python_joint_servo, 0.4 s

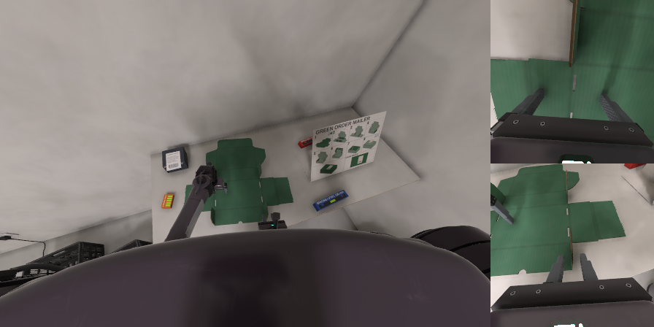R joints -33 22 -44 100 41 -21 16, 289 -127 861, 68 -1 -73, -1 -100 1, 30. L joints 7 -4 -13 66 7 -73 6, 454 125 815, 0 0 -100, -1 -100 0, 110. Torso joints 941. Base. Head -5 59. Camera 119 -7 1637, 51 -5 -86, -9 -100 0
right.servo_j([-0.570, 0.381, -0.759, 1.749, 0.712, -0.370, 0.273])
right.gripper.move(0.030)
left.servo_j([0.114, -0.064, -0.234, 1.153, 0.121, -1.277, 0.113])
left.gripper.move(0.110)
torso.move(0.941)
base.move(0.000, 0.000, 0.000)
head.move(-0.091, 1.027)

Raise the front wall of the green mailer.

right.servo_j([-0.538, 0.367, -0.748, 1.710, 0.683, -0.377, 0.289])
left.servo_j([0.137, -0.073, -0.216, 1.083, 0.107, -1.231, 0.109])
left.gripper.move(0.109)
torso.move(0.940)
head.move(-0.094, 1.027)
